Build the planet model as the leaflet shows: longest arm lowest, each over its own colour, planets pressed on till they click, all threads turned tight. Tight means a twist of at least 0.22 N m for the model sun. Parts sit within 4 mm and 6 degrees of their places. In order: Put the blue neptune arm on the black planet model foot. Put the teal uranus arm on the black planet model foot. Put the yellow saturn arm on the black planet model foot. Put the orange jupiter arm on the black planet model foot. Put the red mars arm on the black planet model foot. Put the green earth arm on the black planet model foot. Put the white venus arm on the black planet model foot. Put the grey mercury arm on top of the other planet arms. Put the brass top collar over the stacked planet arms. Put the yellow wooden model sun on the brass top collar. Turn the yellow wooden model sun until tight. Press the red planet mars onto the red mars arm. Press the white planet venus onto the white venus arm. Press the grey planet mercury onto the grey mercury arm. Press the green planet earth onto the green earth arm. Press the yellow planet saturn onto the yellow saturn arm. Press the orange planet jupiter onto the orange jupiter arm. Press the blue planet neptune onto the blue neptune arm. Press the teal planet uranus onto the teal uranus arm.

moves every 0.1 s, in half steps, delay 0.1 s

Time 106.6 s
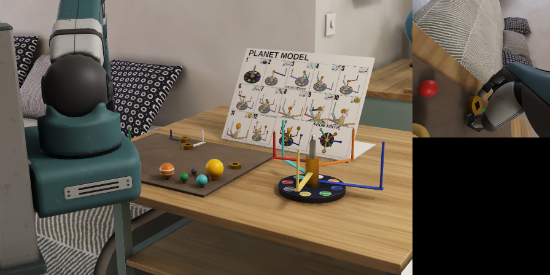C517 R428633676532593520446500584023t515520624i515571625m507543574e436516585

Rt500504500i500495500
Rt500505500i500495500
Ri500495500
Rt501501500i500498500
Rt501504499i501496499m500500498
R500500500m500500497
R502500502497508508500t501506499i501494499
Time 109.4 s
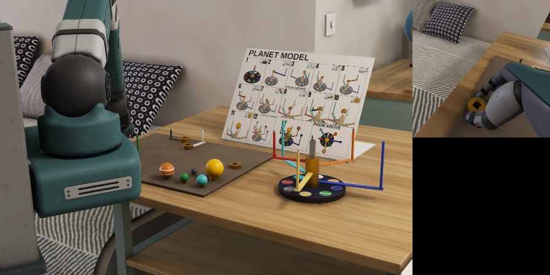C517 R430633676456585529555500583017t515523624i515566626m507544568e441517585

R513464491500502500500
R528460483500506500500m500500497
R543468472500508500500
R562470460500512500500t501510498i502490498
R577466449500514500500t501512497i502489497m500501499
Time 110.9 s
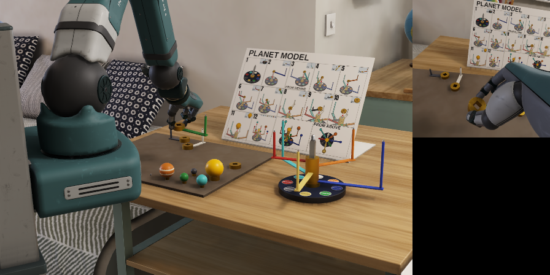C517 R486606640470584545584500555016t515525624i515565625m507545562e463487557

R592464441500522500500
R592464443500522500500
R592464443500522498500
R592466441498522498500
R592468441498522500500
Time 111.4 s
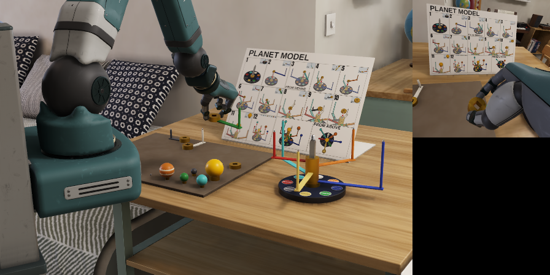C517 R507597627479584550592500539016t515525624i515565625m507545562e467481547

R590472442500522500500
R588480444500522500500
R584488446498520500500
R575494451498518500500
R569496456500516498500
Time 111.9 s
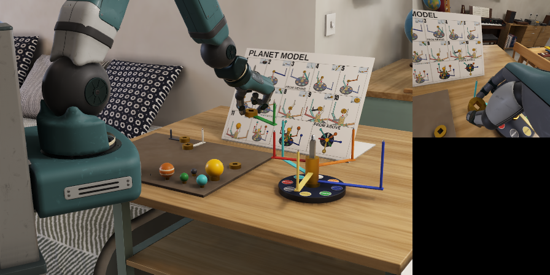C517 R529592613489585552598501520016t515525624i515565625m507545562e471479538

R573500453500518498500
R582502446500520500500
R588504442500520500500
R588504442500520498500
R577506449498516498500
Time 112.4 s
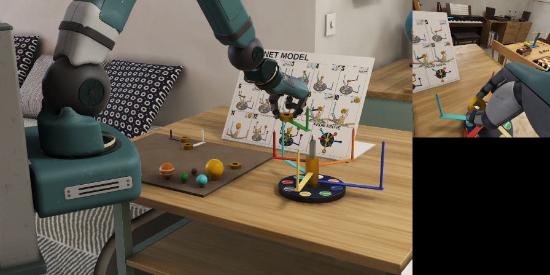C517 R551592599499584554600500502016t515525624i515565625m507545562e479481535

R560508460498512500500
R541520472500508500500
R524530482500506500500
R511522491
hold
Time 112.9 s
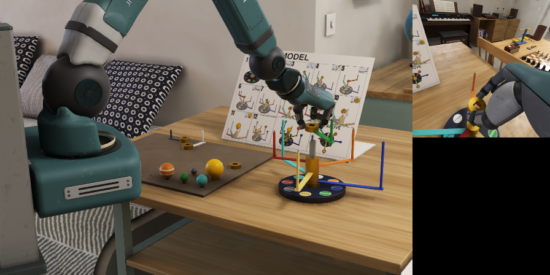C517 R561597593502585553600501495016t515525624i515565625m507545562e485484535

hold
R500500498
hold
hold
R502506502495500506500
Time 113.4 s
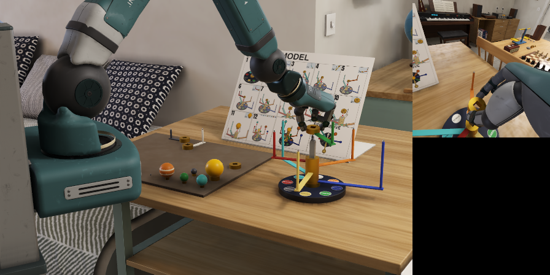C517 R561598593502585553600500495016t515525624i515565625m507545562e486485535

R504512504493500513500
R504516504493500511500
R502516500
R500514498
R500514498
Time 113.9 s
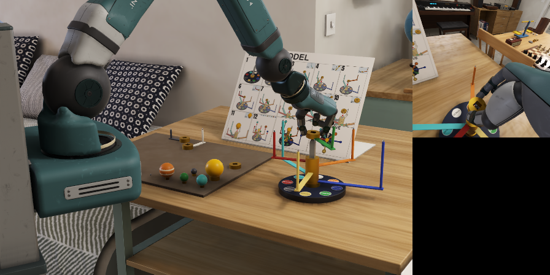C517 R561602593497587550600507495016t515525624i515565625m507545562e488487536

R500516500
R500516500
R500516500
R500514500
R500508500
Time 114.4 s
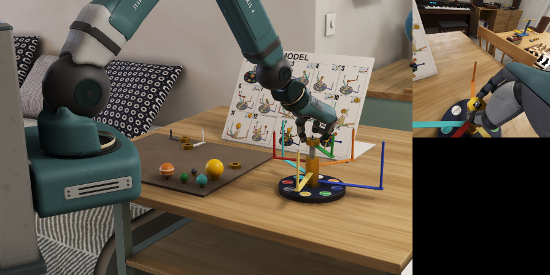C517 R561606594497587550600506495016t515524624i516565625m507545562e490489538

hold
hold
R500518498
R500534498
R500538500
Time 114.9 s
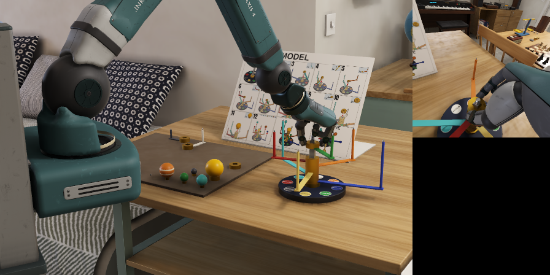C517 R561609594497587550600506495016t515524625i516565625m507545562e492491539

R500532500
R500518498
hold
hold
R500504500t501513497i501488497
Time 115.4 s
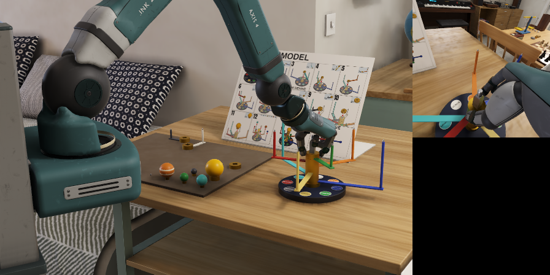C517 R561613594497587550600506495016t515524625i516565625m507545562e494493540

Rt500504499i500496499
R500502500t500499500i500501500
Rt500497500i500503500
Rt500496500i500505500
Rt500490500i500514500m500499505
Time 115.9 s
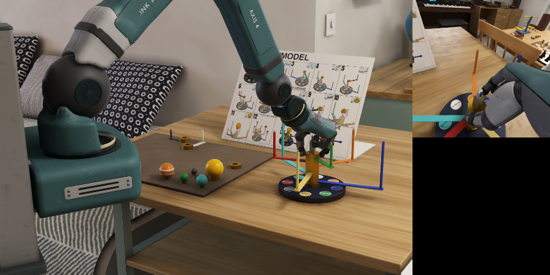C517 R561614594497587550600506495021t515521625i515568625m507545562e495493541

Rt500492500i500511500m500498507
Rt500496500m499499508
Rm499500506
Rm499500505
Rt500501500
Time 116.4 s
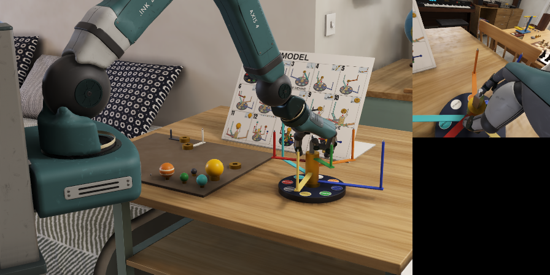C517 R561614594497587550600506495032t515514625i515579625m506544571e495493541

Rm500500502
R500494500
R500474500
R498448500
R496428502
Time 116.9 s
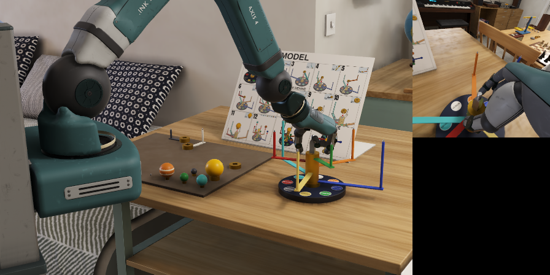C517 R561610594497587550600507495031t515515625i515579625m506543574e493492540

R491426509498496500500
R477442528496490500500
R461464548494482499500
R445484567492476499500
R436496578492472497500
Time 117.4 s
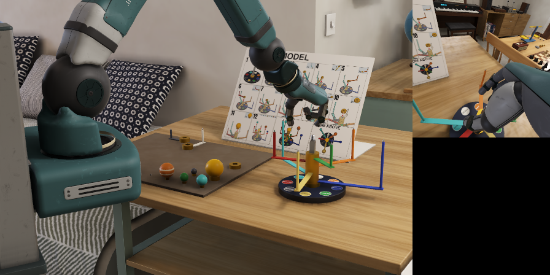C517 R554596602492589546600506507031t515515625i515579625m506543574e482484537

R429502586492468497500
R425506589490466497500
R425510589492466497500
R423518587492468495500
R425528587492468495500
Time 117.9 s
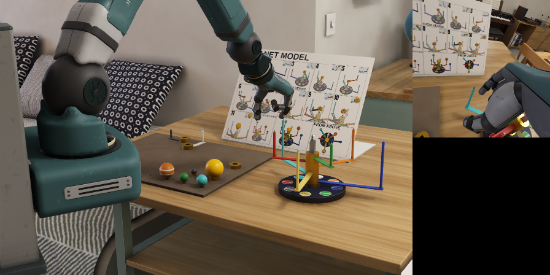C517 R537598622484592535594504532031t515515625i515579625m506543574e479485545

R425534585492468495500
R425536585492468495500
R426536583495470493500
R426538583495470493500
R426538583495470493500
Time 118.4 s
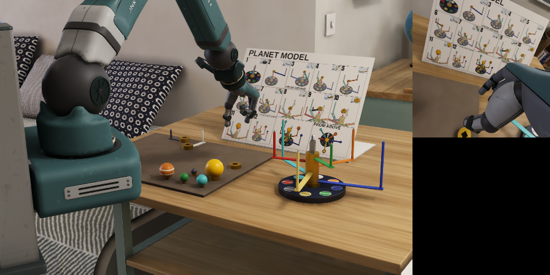C517 R518607643480595523581503558031t515515625i515579625m506543574e476492558

R428538581495470491500
R426538581495470491500
R426538581497470492500
R426538581497470492500
R428536579497470492500
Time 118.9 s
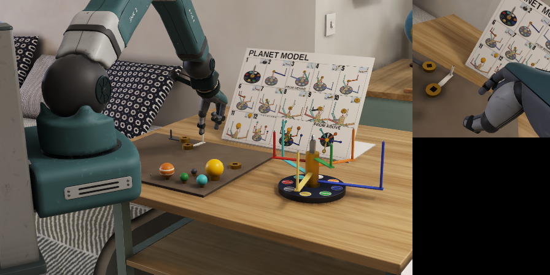C517 R497618666482598511560502580031t515515625i515579625m506543574e469507575

R433534574497474492500
R446528559499478492500
R460520542501484494500
R478510522
R491502507
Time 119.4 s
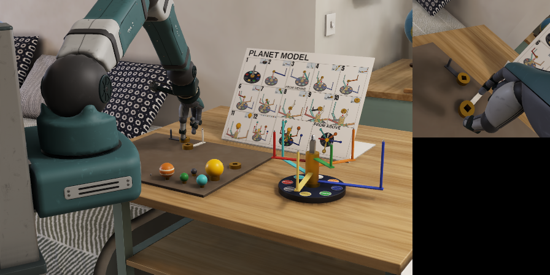C517 R485625680486599506545500589031t515515625i515579625m506543574e465517582

hold
hold
R500516500t500501500
R500532500t500505500i500495500
R502538500t500503500i500497500
